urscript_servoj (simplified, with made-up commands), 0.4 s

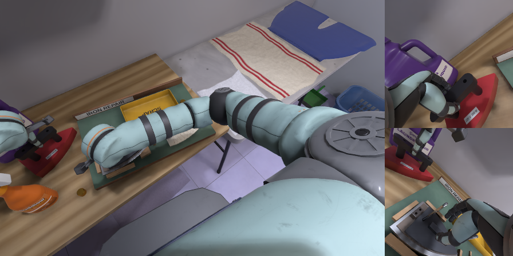R joints 56 16 -71 102 57 -120 129, 412 40 90, 0 0 -100, 100 -5 0, 35, tips 13 15 104, 18 62 105, 4 63 105. L joints 55 52 -66 95 59 -91 117, 544 255 88, 0 0 -100, -88 -48 0, 23, tips 12 -21 104, 17 -56 105, 3 -56 105. Torso joints 307. Base. Camera 87 -33 621, 43 -27 -86, -49 -87 3
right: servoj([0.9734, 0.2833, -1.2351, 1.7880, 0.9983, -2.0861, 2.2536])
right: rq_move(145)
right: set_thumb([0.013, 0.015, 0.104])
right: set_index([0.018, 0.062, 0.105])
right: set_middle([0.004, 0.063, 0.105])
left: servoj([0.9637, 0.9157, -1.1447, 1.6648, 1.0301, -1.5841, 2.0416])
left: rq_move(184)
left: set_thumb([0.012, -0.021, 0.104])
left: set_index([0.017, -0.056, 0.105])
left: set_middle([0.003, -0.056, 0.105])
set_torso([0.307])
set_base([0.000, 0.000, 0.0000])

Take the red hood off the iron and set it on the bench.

right: servoj([0.9709, 0.2891, -1.2329, 1.7961, 1.0012, -2.0895, 2.2545])
right: set_index([0.018, 0.063, 0.105])
right: set_middle([0.004, 0.062, 0.105])
left: rq_move(231)
left: set_thumb([0.013, -0.035, 0.101])
left: set_index([0.017, -0.045, 0.102])
left: set_middle([0.003, -0.051, 0.103])
set_base([0.000, 0.000, -0.0003])
